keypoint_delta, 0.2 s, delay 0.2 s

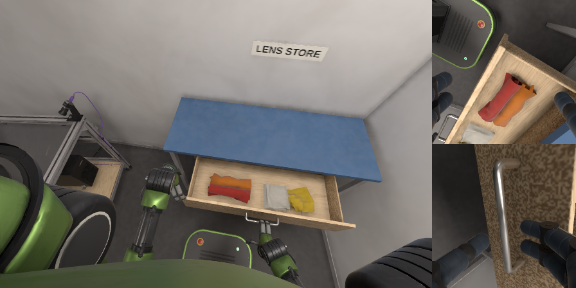R 220 956 106, 11 73 67, 13 -68 72, 32, tips 0 -24 145, 12 25 146, -12 24 146. L -162 782 260, 14 99 -2, -27 6 96, 107, tips 0 63 146, 12 -61 147, -12 -62 147. Base. Camera 1730, 0 86 52, 100 0 0

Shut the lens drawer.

R502530519504487515501499497t500504499i500496500m500497500 L500500500499500504501500496t500500500i500500500m500500500 B500500500
